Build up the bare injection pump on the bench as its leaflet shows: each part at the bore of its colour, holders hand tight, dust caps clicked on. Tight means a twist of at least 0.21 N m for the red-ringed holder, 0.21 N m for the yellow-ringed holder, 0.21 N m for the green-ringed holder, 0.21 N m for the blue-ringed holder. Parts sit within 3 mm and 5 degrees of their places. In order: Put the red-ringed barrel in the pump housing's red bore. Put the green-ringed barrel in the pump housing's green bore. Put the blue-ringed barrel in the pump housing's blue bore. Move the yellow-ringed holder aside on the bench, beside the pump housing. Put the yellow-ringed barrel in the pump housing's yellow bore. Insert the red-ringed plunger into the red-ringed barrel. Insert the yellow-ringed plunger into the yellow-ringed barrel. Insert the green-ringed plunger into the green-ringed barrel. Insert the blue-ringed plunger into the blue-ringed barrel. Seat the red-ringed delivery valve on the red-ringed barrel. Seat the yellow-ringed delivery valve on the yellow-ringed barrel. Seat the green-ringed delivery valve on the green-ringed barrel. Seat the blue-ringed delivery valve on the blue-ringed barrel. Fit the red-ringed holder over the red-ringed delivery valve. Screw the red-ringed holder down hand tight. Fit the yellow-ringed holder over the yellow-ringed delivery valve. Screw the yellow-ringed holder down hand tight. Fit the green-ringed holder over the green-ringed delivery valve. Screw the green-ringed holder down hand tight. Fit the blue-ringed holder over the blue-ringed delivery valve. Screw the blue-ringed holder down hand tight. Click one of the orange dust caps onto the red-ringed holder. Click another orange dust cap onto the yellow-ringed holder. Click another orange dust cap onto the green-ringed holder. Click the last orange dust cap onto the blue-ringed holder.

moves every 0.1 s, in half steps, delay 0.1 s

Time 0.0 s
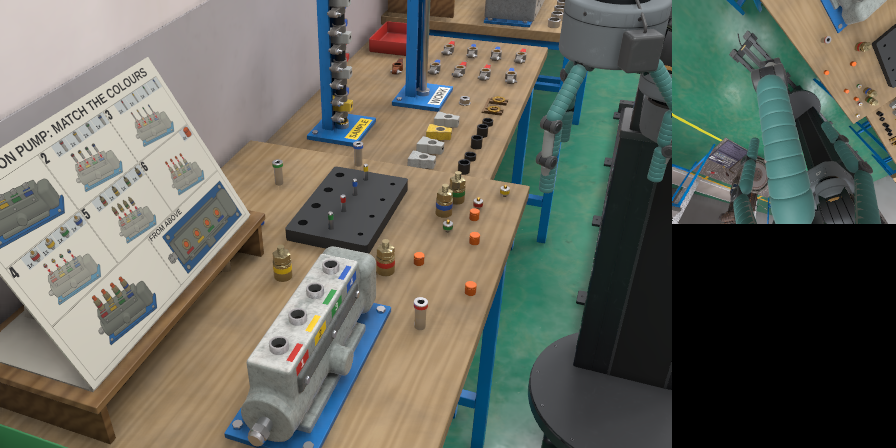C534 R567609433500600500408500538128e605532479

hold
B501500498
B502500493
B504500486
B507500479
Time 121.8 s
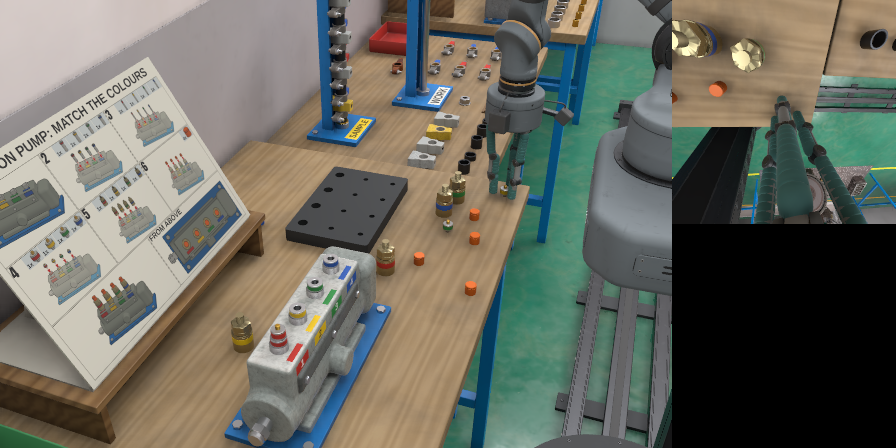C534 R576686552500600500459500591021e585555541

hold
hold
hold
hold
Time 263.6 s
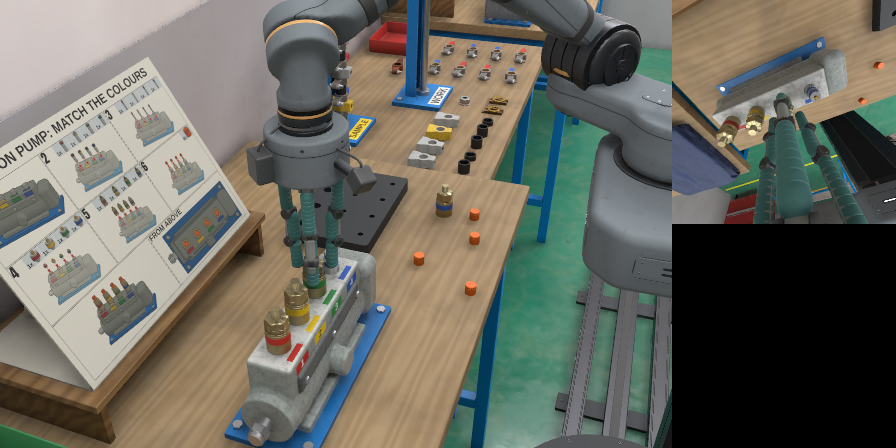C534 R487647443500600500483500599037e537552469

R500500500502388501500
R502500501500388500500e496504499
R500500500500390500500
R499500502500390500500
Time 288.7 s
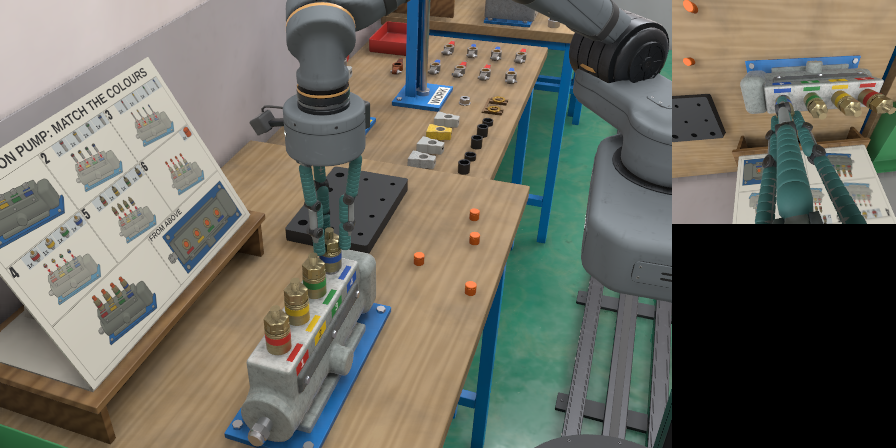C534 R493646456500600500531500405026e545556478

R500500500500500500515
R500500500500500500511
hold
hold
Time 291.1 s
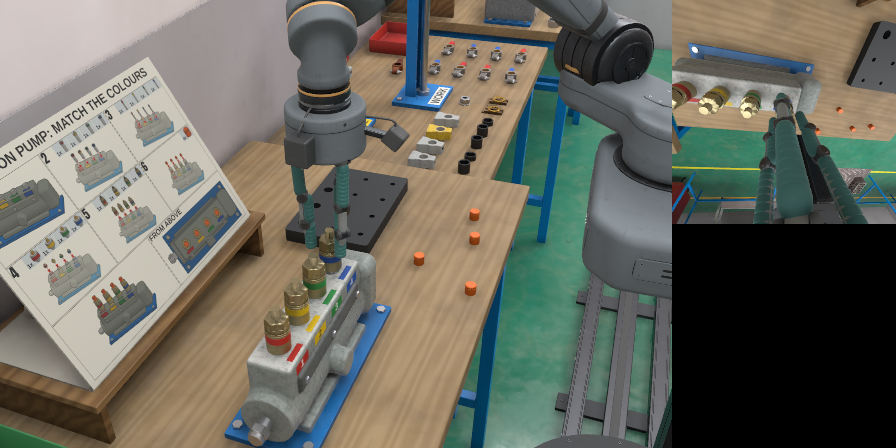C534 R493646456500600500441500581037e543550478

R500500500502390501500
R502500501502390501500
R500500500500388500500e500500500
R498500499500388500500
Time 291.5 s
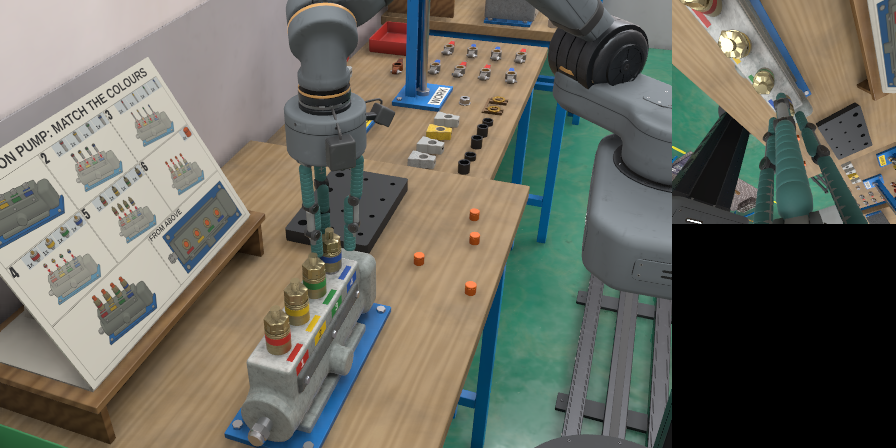C534 R493646456500600500401500512037e543548477

R500500500500394500500
R500500500502408501500
R500500500502428501500
R500500500500460500500
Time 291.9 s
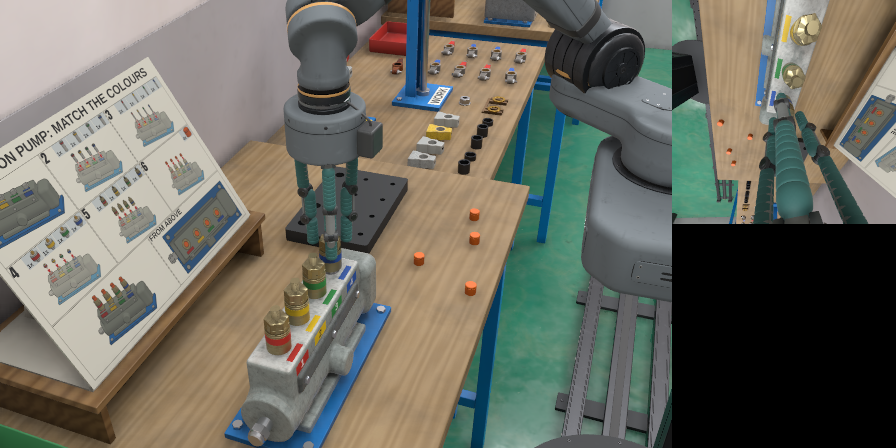C534 R493646456500600500425500433037e543547477

R500500500500486500500
hold
R500498500500502500481
hold
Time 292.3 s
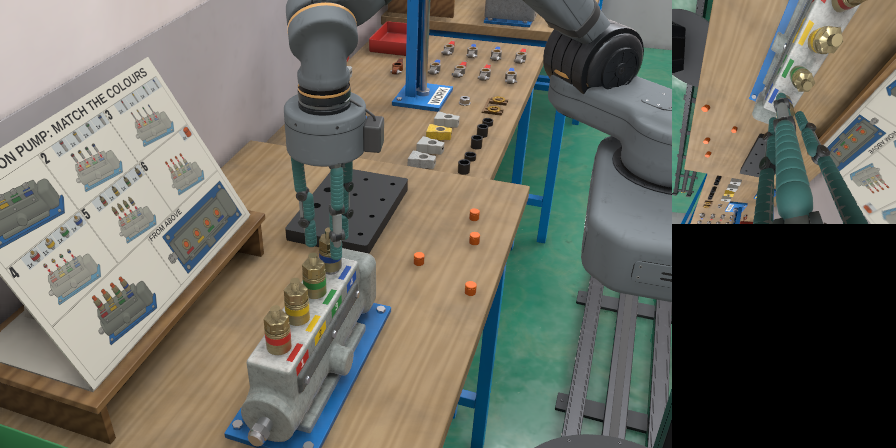C534 R493646456500600500434500425037e542547477

R500500500
hold
hold
hold
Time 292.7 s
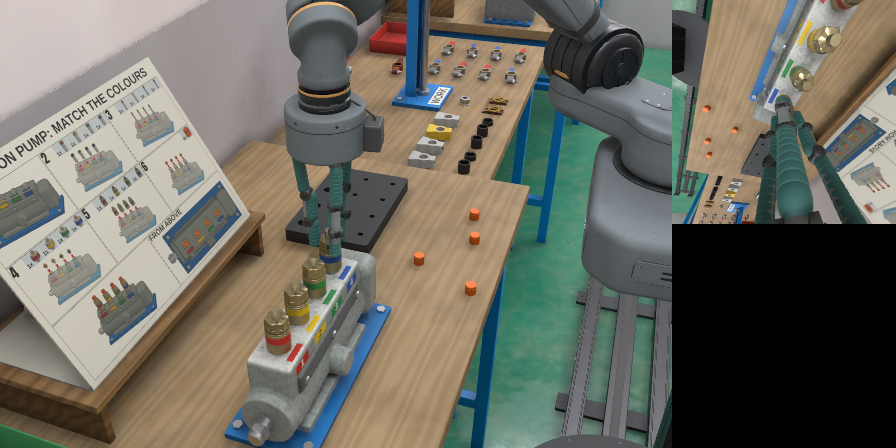C534 R493646456500600500433500425027e543547477

hold
hold
R500500500501506498500
R500500500501546498500
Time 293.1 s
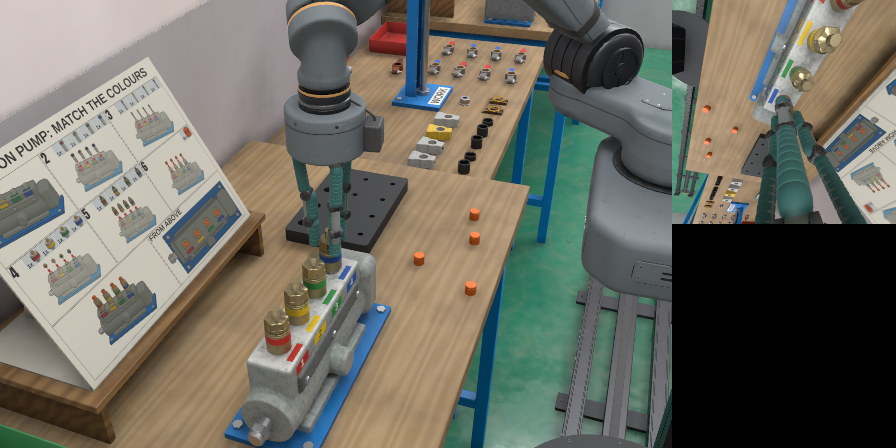C534 R493646456500600500433500425026e543547477

R500500500500588500500
R500502500500606500500e503508503
R500502500500610500500
R499502502500610500500
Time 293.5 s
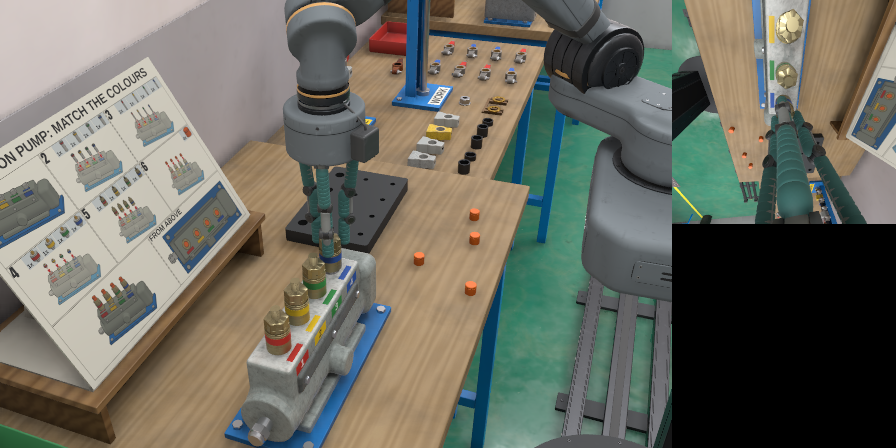C534 R493646455500600500402500480026e542548477

R499500502500610500500
R499500502500610500500
R499500502500612500500e501510503
R499500502500612500500
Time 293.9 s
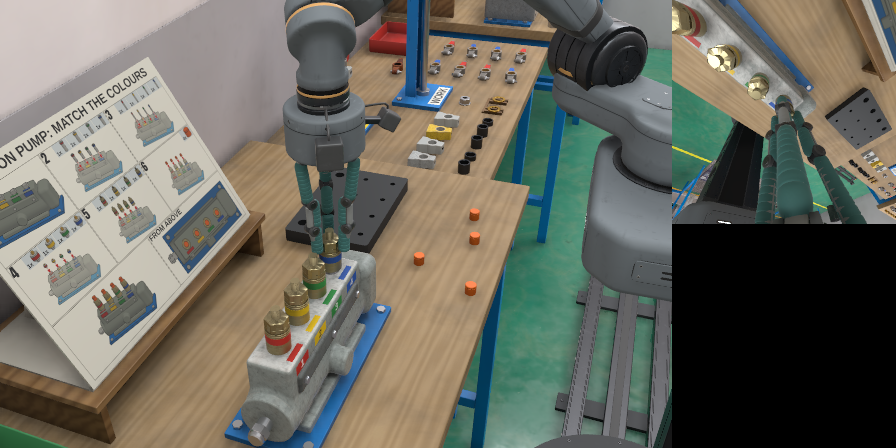C534 R493646455500600500413500550026e543549477

R501500503500610500500
R501500503500610500500
R501500503500610500500
R501500503500612500500
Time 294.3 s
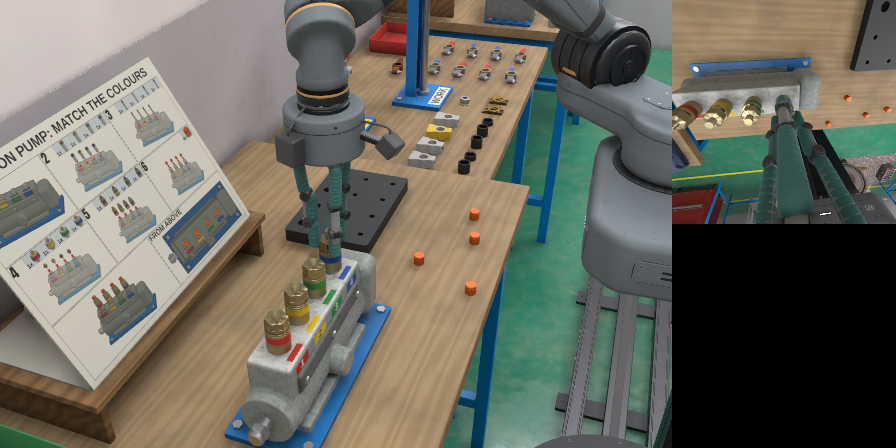C534 R493646455500600500479500598026e543550477

R502500501500612500500e503510503
R502500501500612500500
R502500501500610500500
R502500501500610500500
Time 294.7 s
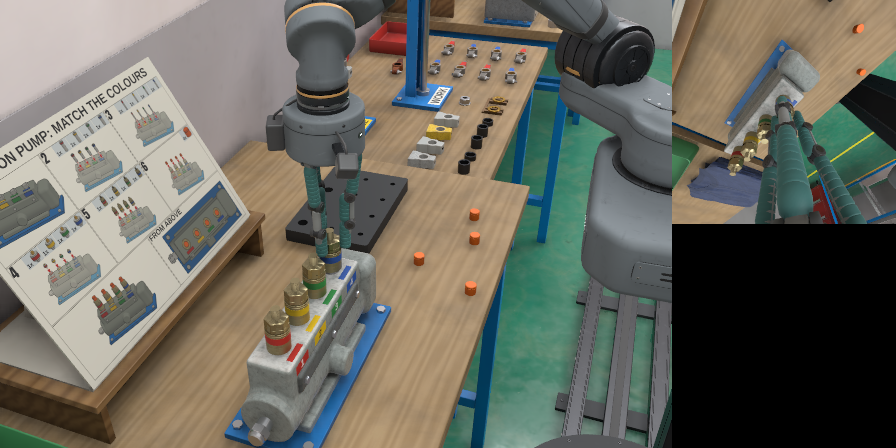C534 R493646455500600500566500575026e544552478

R502500501500610500500
R502500501500612500500
R502500501500612500500e504514499
R502500501500610500500
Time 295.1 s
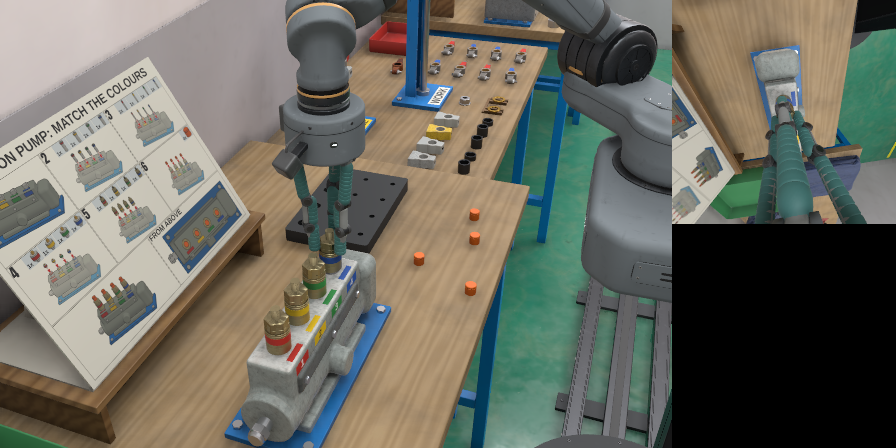C534 R493646456500600500599500512026e544552478

R502500501500610500500
R502500501500612500500
R502500501500608500500
R500500500500594500500
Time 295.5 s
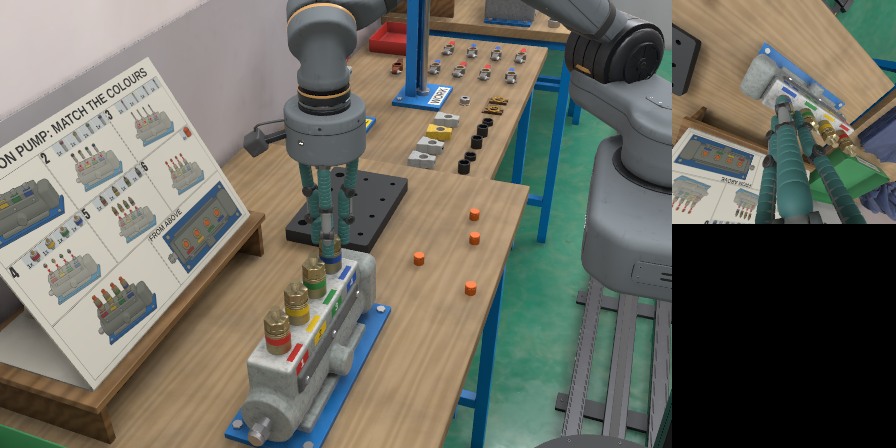C534 R493646456499600500569501428026e545555478

R500500500500574500500
R500500500500540500500
R500500500500514500500
hold
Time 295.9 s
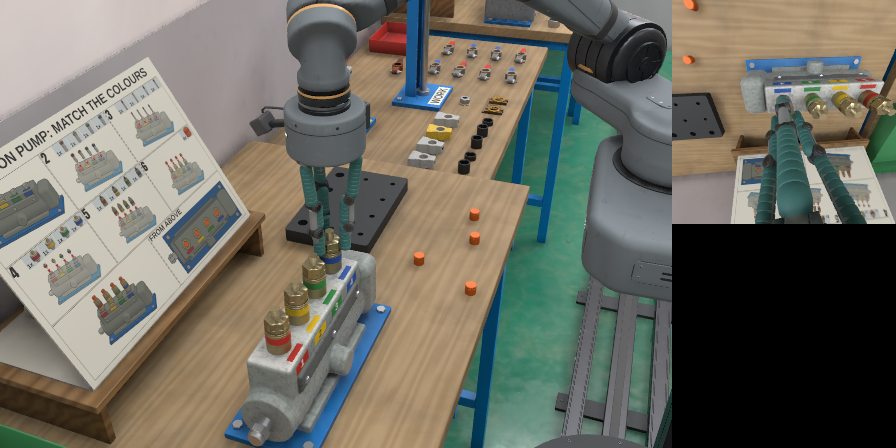C534 R493646456500600501531501405026e545556478

hold
R500500500500500500515
R500500500500500500511
hold
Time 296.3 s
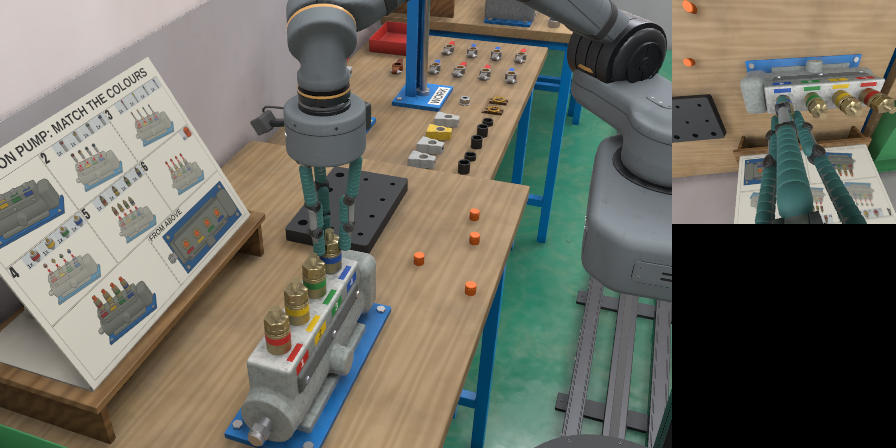C534 R493646456500600501531501405029e545556478

hold
R500500500500492500500
R500500500500454500500
R500500500500412500500e500500500
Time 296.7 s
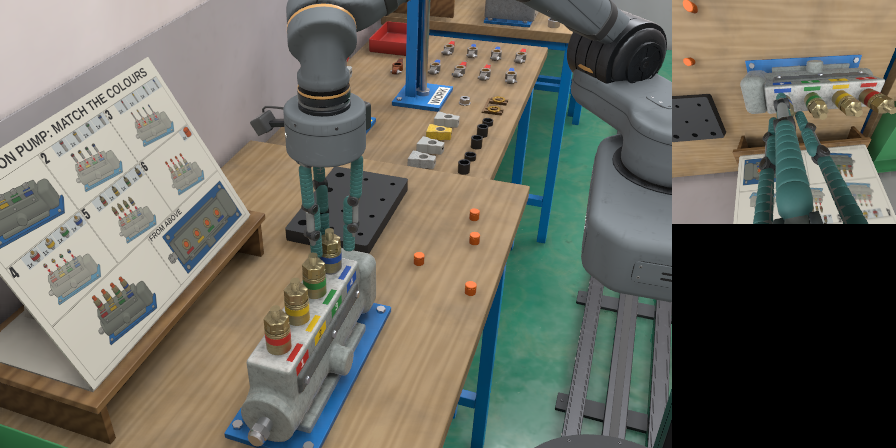C534 R493646456500600501533501406037e545555478

R500500500500392500500
R502500501500388500500
R500500500500388500500
R500500500500390500500
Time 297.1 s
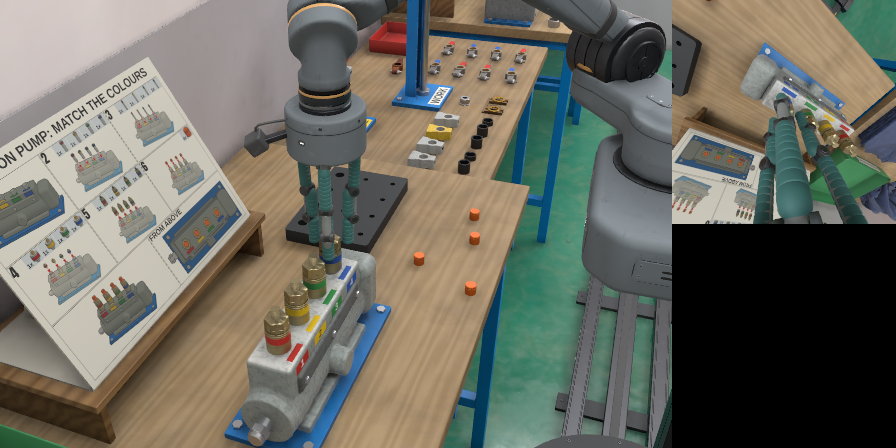C534 R493646456499600500592501461037e545554478

R500500500500390500500
R500500500500390500500
R500500500500390500500
R500500500500390500500e499502497
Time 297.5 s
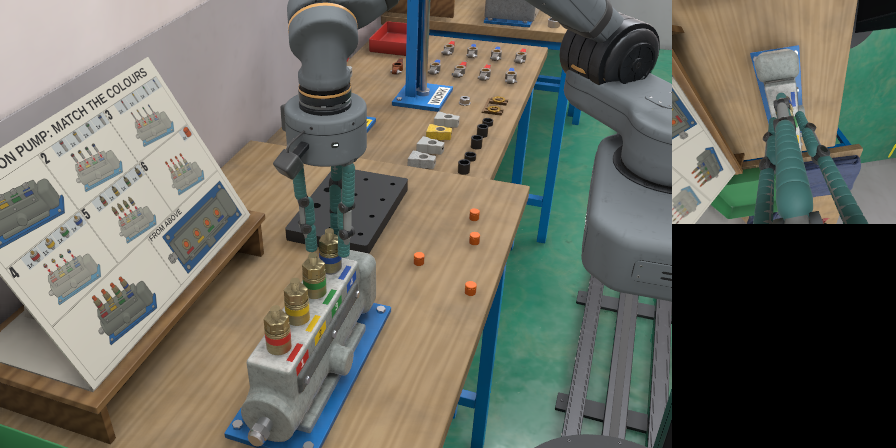C534 R493646456500600500595500532037e544552478

R500500500500388500500
R500500500500390500500
R500500500500390500500
R500502500500388500500
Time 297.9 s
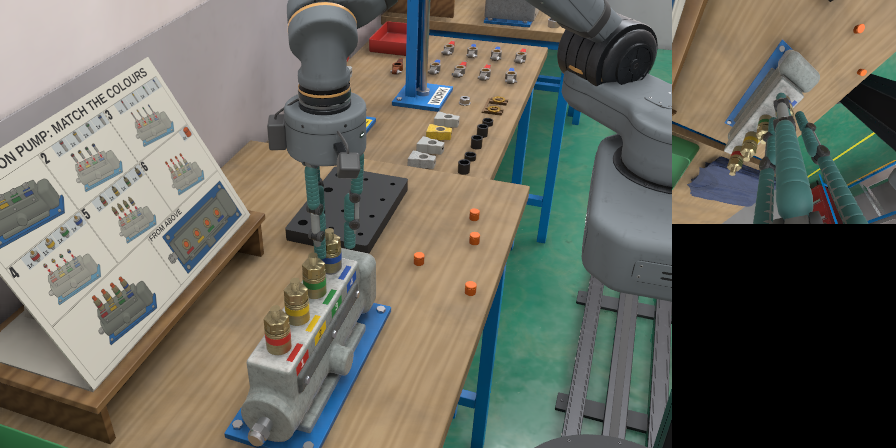C534 R493646456500600499540501591037e544551478

R500500500502390501500
R500498500502390501500
R500500500501390498500
R499502502501390498500
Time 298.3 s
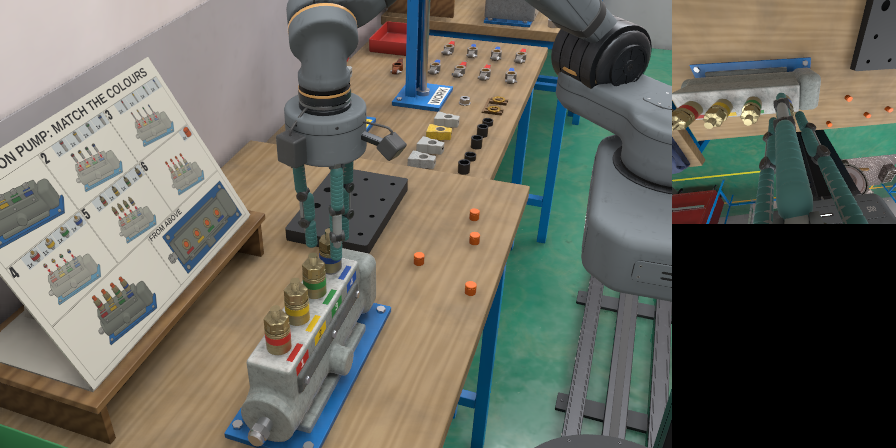C534 R493646455500600500450500587037e543549477

R499500502500390500500e498500499
R500498500500388500500
R500500500500390500500
R500502500500390500500
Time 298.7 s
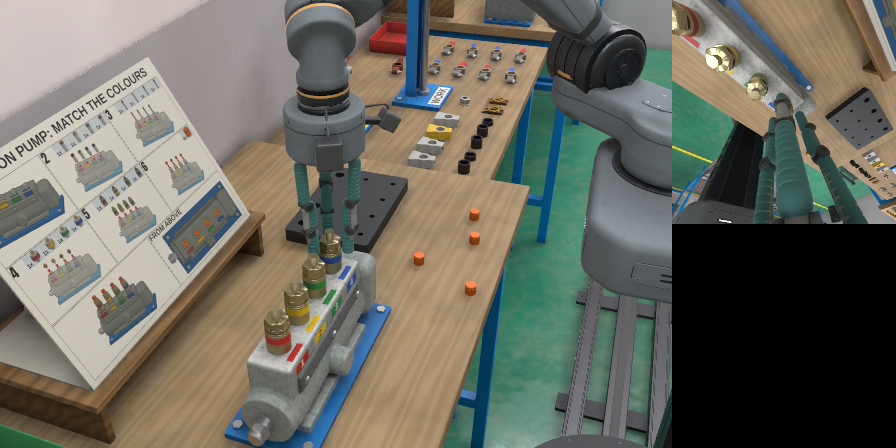C534 R493646456500600500402500522037e542548477

R500502500502390501500
R500498500502392501500
R500498500500408500500
R500500500500428500500
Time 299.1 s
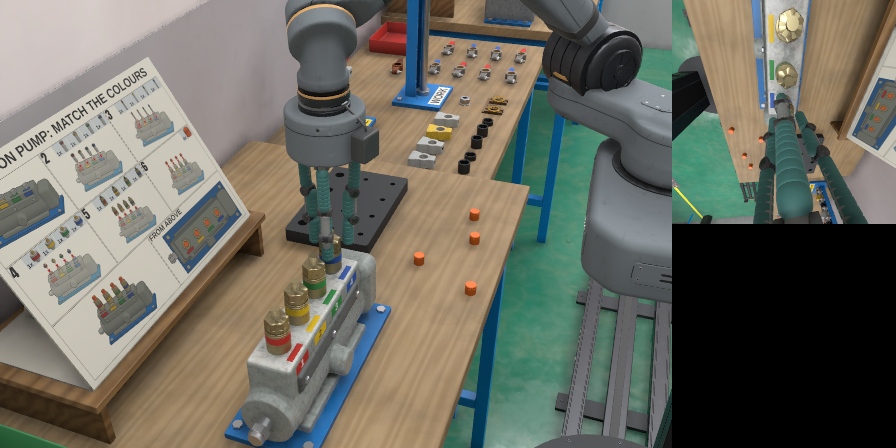C534 R493646456500600501412500452037e542547477

R500502500500460500500
hold
hold
R500500500500500500481
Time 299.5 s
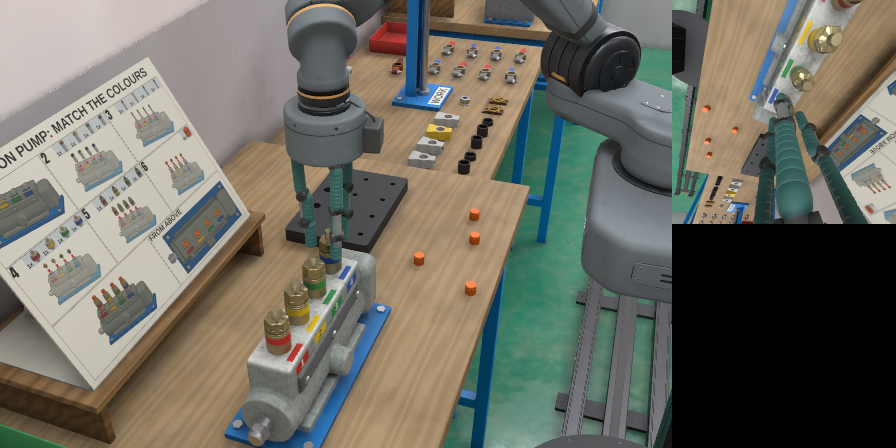C534 R493646456500600500433500425037e542547477

hold
hold
hold
hold
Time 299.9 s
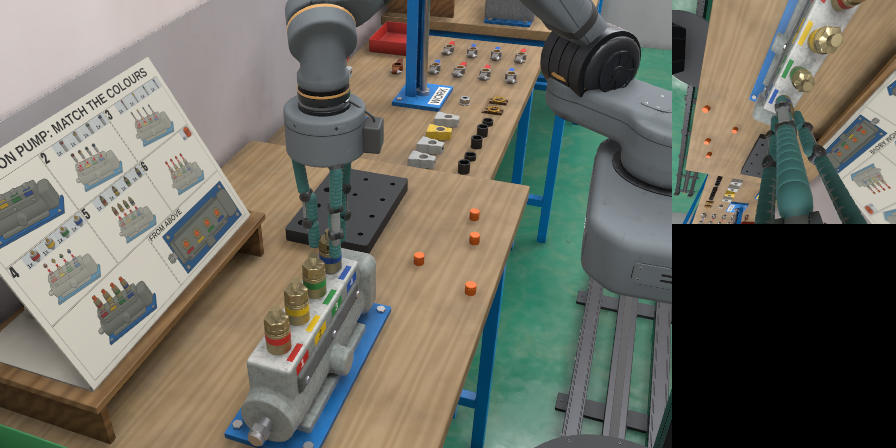C534 R493646455500600500434500425027e542547476

hold
hold
hold
R502500501500508500500
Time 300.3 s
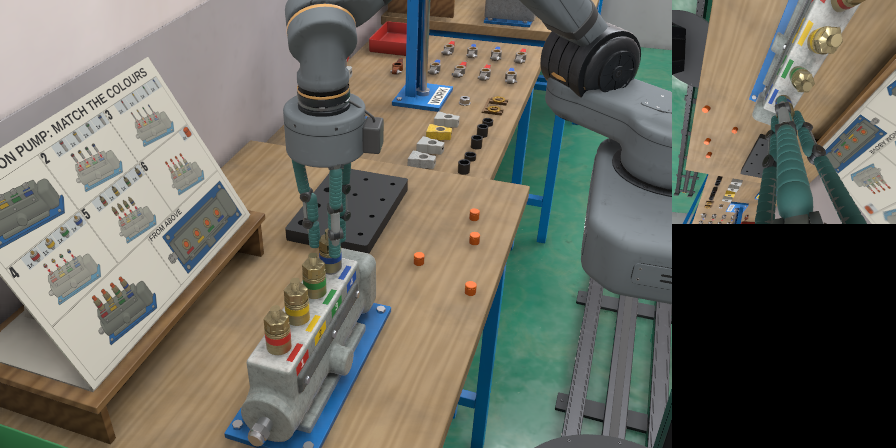C534 R493646455500600500433500425026e542547476

R502500501500546500500e503508503
R502500501500588500500
R502500501500608500500
R502500501500612500500
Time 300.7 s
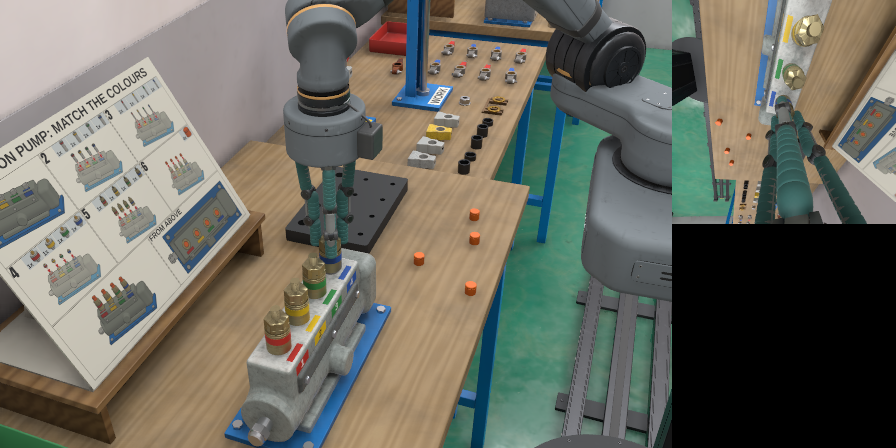C534 R493646455500600500408500461026e543548477

R502500501500610500500
R502500501500610500500
R502500501498610499500
R502500501498610499500e502510505
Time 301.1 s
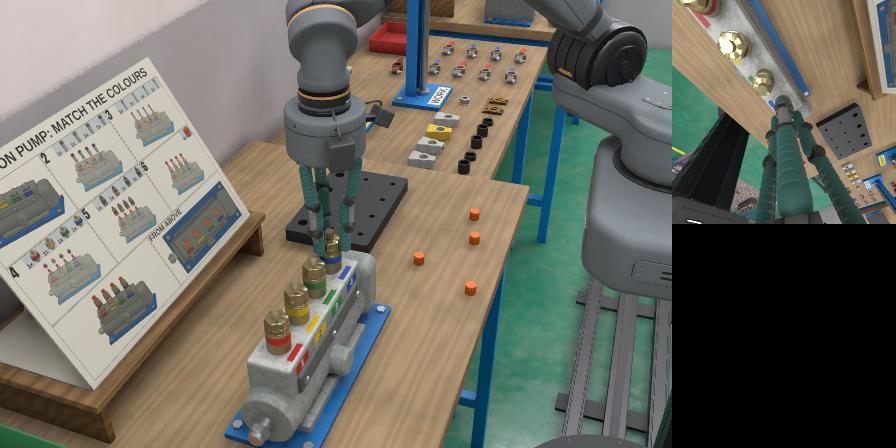C534 R493646455500600500409499542026e543548477

R502500501498610499500
R502500501498610499500
R502500501500610500500
R502500501500612500500
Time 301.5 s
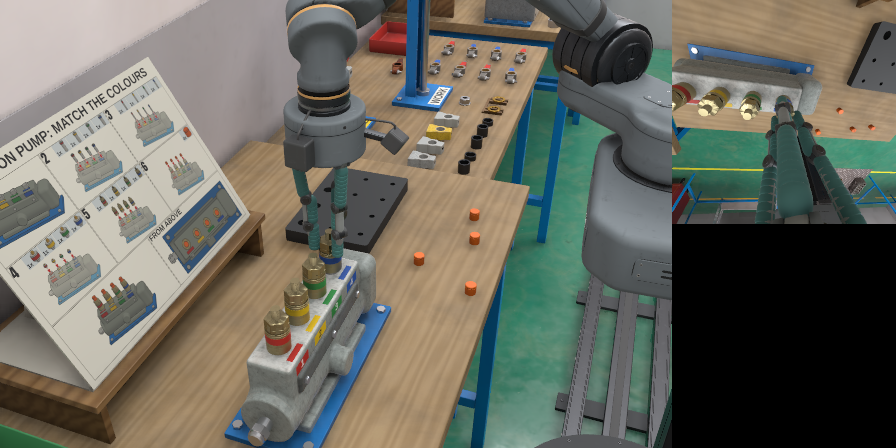C534 R493647455500600500469500595026e543550477

R502500501498612499500
R502500501498612499500e501510504
R500500500498610499500
R500500500500610500500
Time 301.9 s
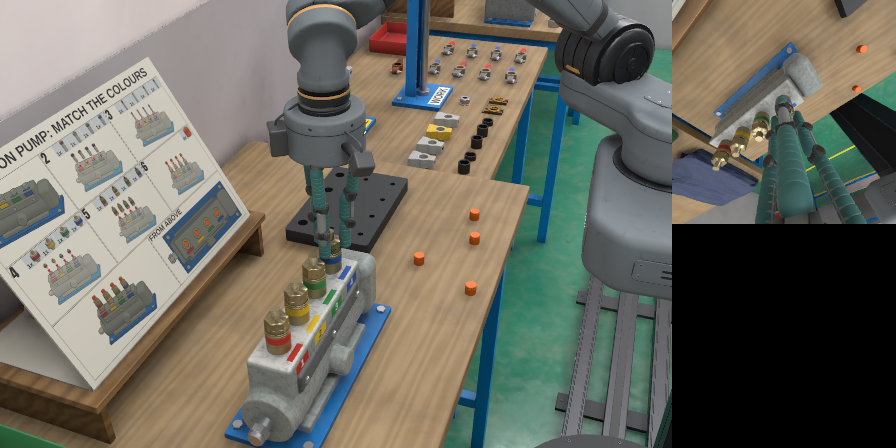C534 R493647456500600500540500591026e544551478

R500500500500610500500
R500500500500612500500
R500500500500612500500
R500500500500610500500
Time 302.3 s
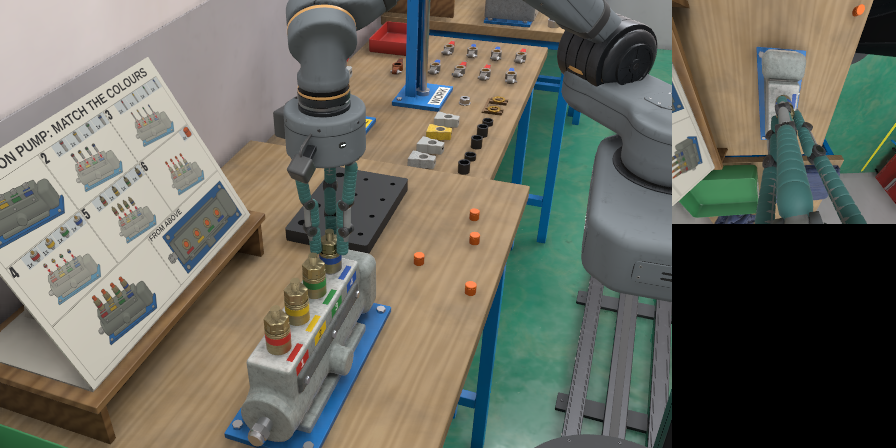C534 R493647456500600500595500532026e544552478

R500500500500610500500
R500500500500612500500
R500500500500610500500
R500498500500606500500
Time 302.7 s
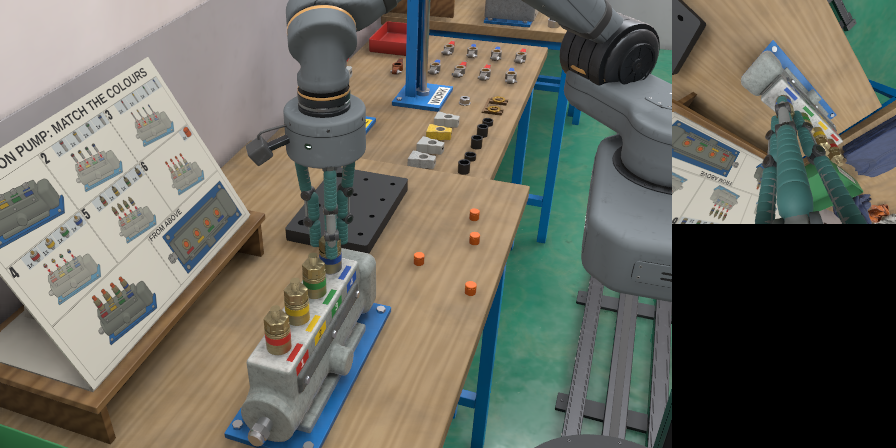C534 R493647456500600500587500451026e544553478

R500498500500592500500
R500498500500568500500
R500498500500538500500e509518503
hold
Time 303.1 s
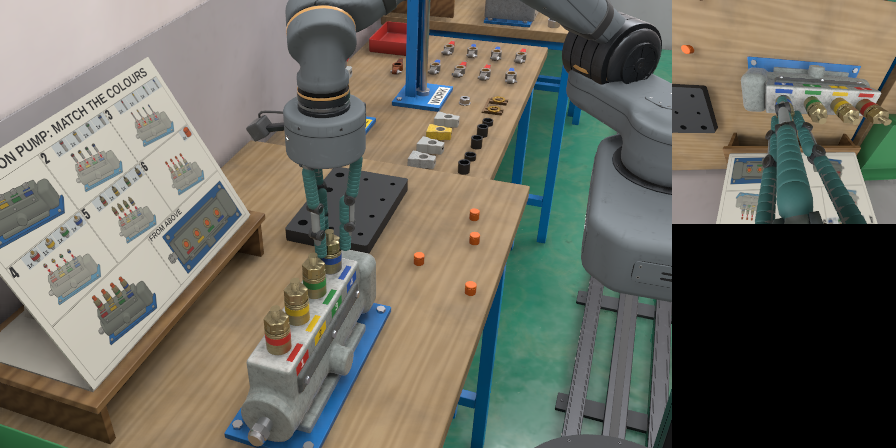C534 R493647456500600501535501406026e545555478

hold
hold
hold
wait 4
R500496500500500500514
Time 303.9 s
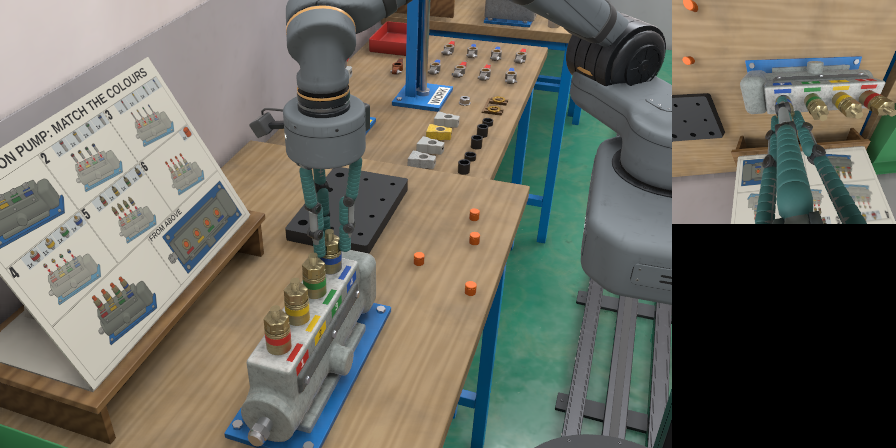C534 R493647456500600501533501406026e545556478

R500496500500500500511
hold
hold
hold
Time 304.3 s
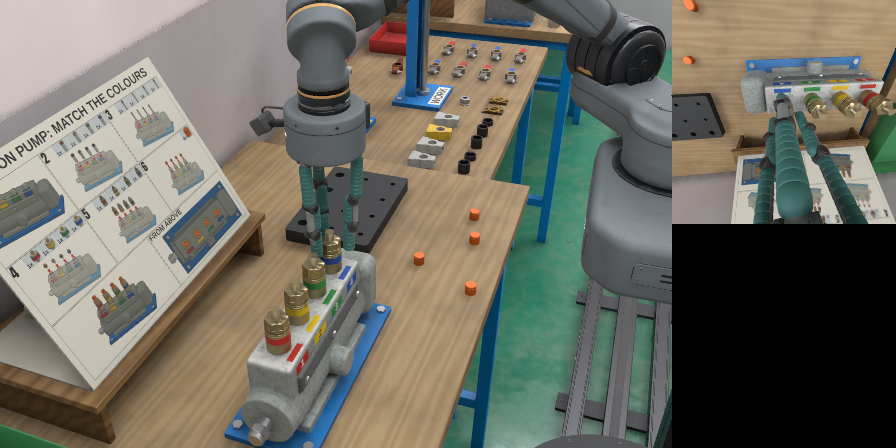C534 R493646456500600500533501406037e545556478

hold
R502502501500476500500
R500502500500432500500
R500500500500400500500
R500500500500390500500
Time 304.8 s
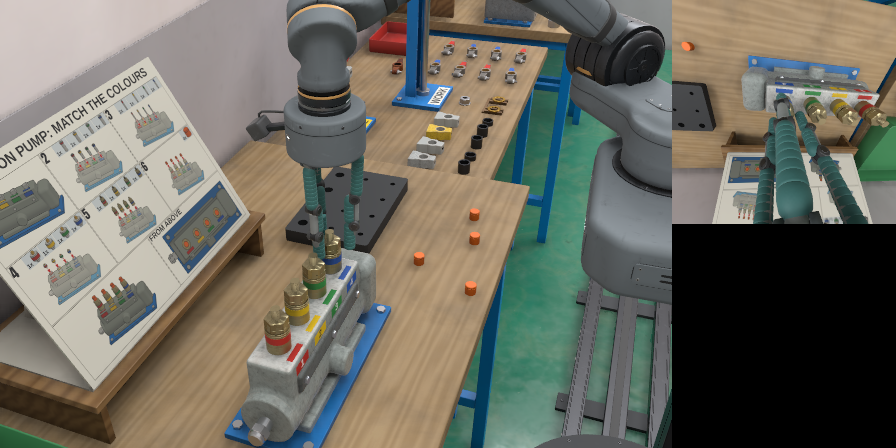C534 R493646456500600500562501421037e545555478

R500500500500390500500
R499500502500388500500
R500500500500388500500
R500500500500390500500e500496500
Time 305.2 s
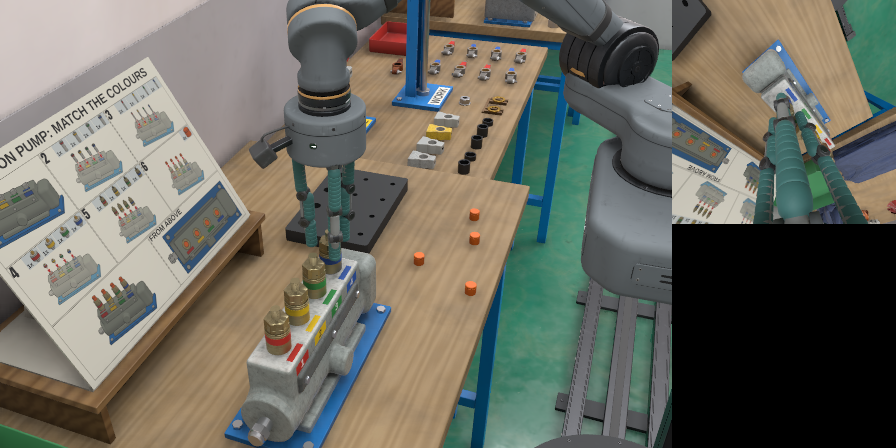C534 R493646456499600500598501482037e544553478

R500500500500390500500
R501500503500390500500
R500500500500390500500
R501500498500390500500
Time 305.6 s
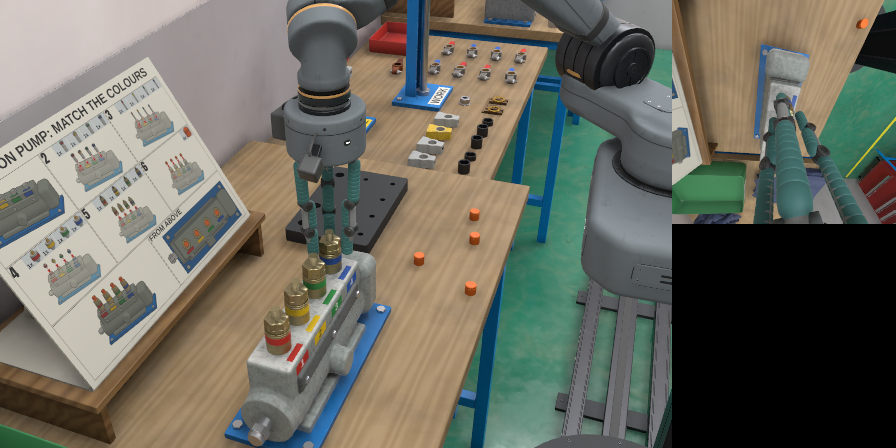C534 R493646456500600500579500561037e544552478

R500500500500390500500
R500500500500390500500e496498499
R500500500502388501500
R500498500502388501500
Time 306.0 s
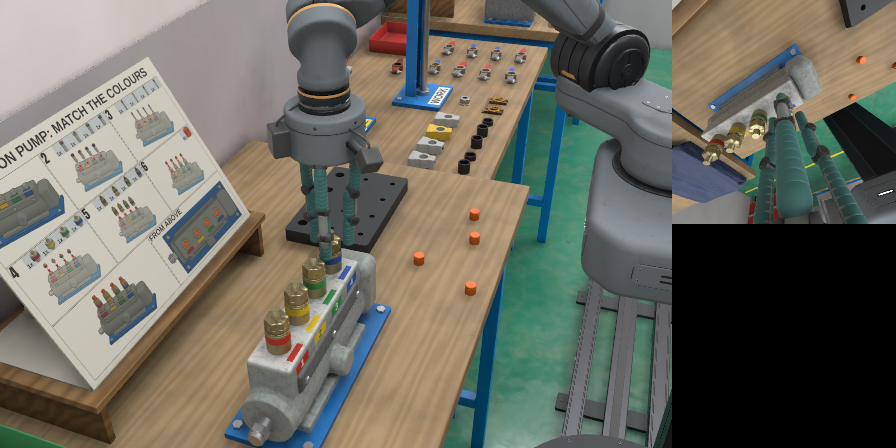C534 R493646456500600499509501600037e543550478

R500500500501390498500
R499500502501390498500
R499500502500390500500e501502503
R500500500500390500500
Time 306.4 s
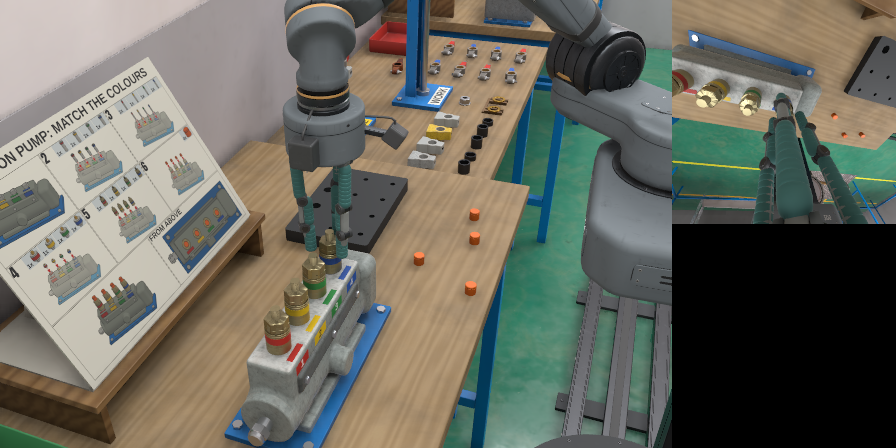C534 R493646456500600500432500574037e543549477

R502500501500388500500
R501502498500388500500
R498500499500390500500
R500498500500390500500
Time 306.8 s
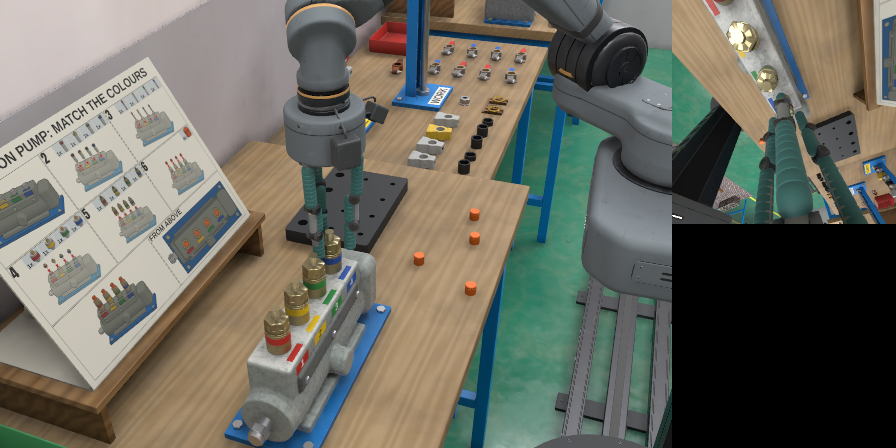C534 R493647456500600500400500499037e543549477

R500500500500400500500
R500502500502418501500
R500500500502444501500
R500500500500474500500
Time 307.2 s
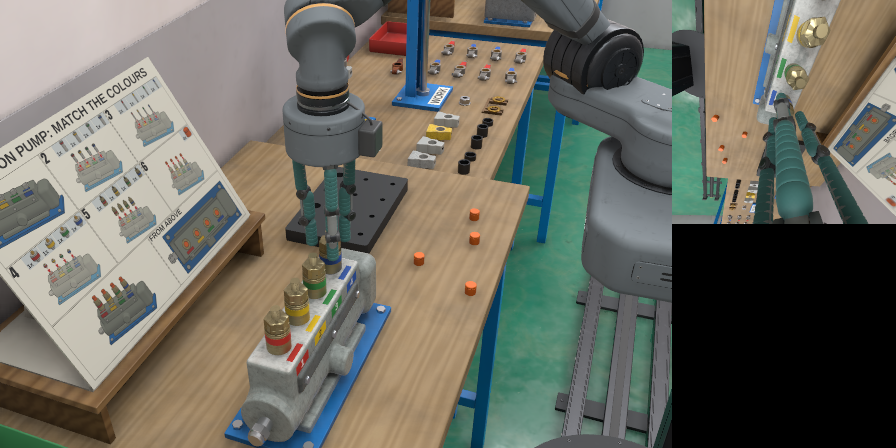C534 R493647456500600501430500428037e542547476

hold
R500500500
R500498500500502500481
hold
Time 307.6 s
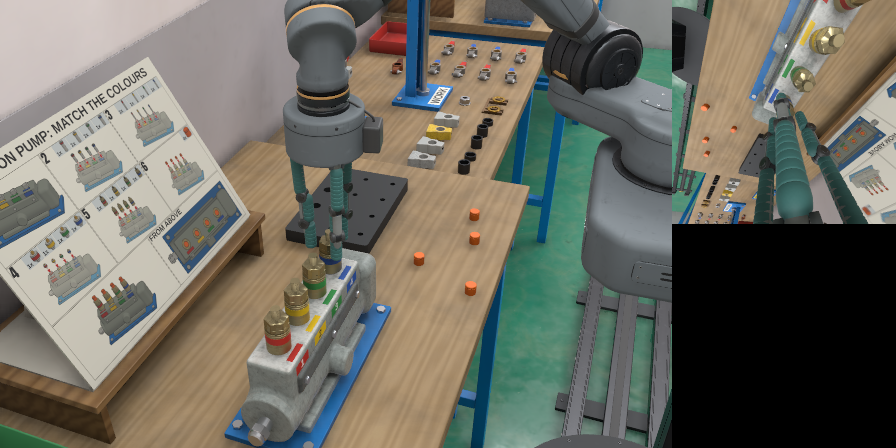C534 R493646456500600500435500424037e542547477

R500500500
hold
hold
hold
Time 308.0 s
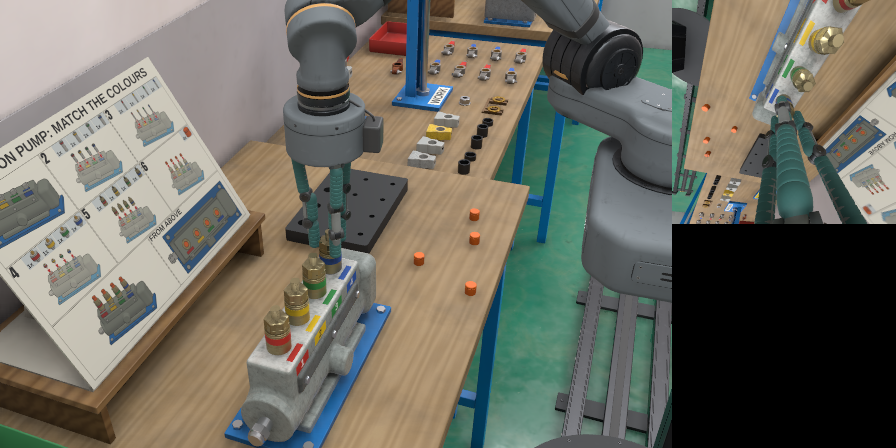C534 R493646456500600500435500424027e542547477

hold
hold
hold
hold
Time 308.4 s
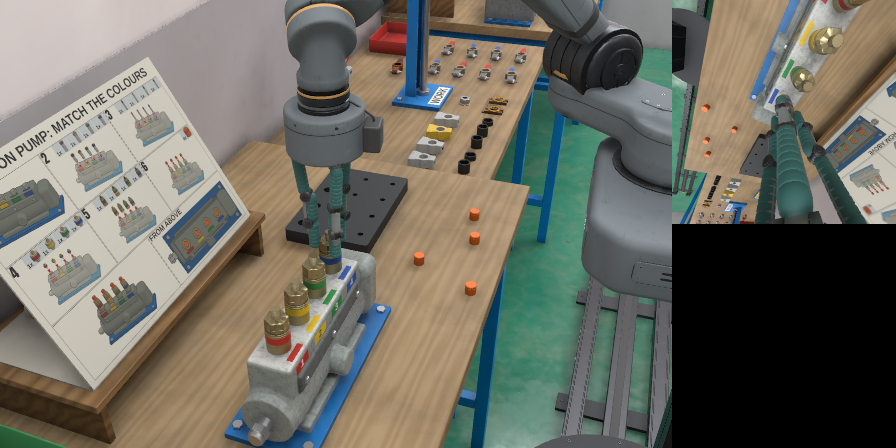C534 R493646456500600500435500424026e542547477

R500500500500524500500e502506501
R500500500500568500500
R500500500500598500500
R499500502500606500500
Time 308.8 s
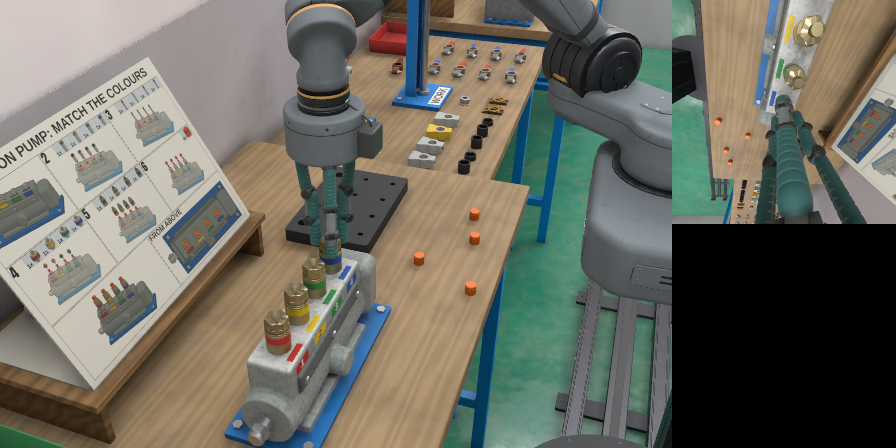C534 R493646456500600500413500450026e542548477

R499500502500606500500
R499500502500608500500e501508503
R499500502500608500500
R499500502500610500500
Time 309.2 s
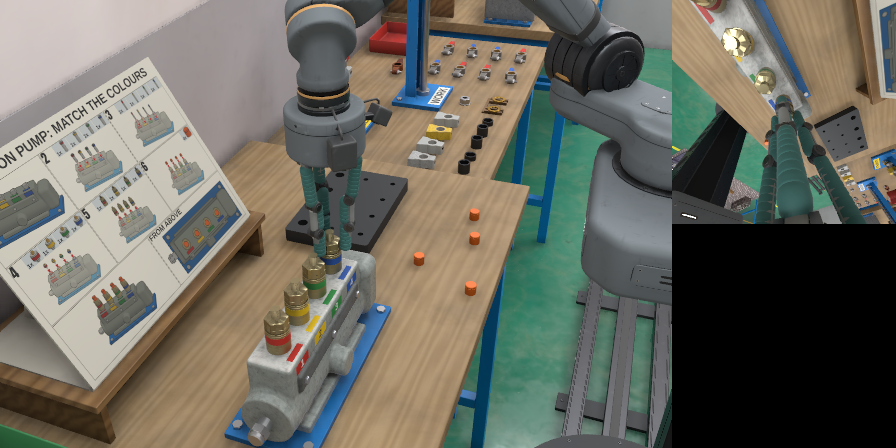C534 R493646455500600500407500537026e543549477

R499500502500610500500
R499500502500608500500
R499500502500608500500e501510503
R499500502500608500500
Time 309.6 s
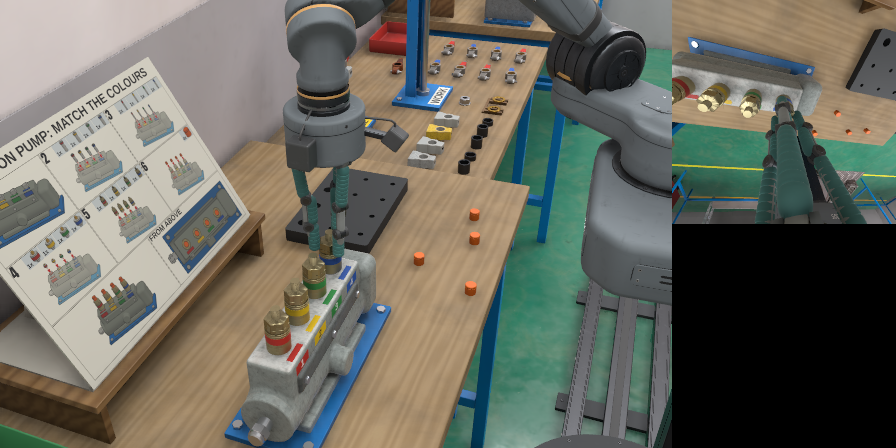C534 R493646455500600500463500593026e543550477

R499500502500608500500
R499500502500608500500
R501500503500608500500
R501500503500608500500
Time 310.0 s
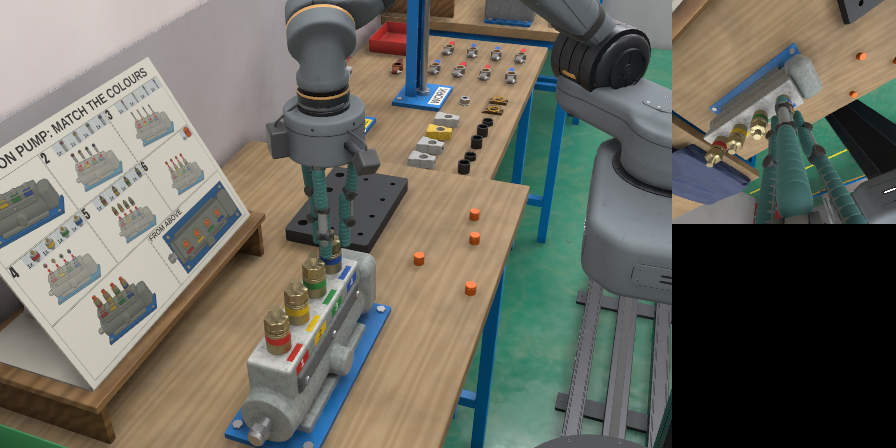C534 R493646455500600500532500595026e543551477

R501500503500610500500e503510503
R501500503500608500500
R501500503500608500500
R501500503500608500500
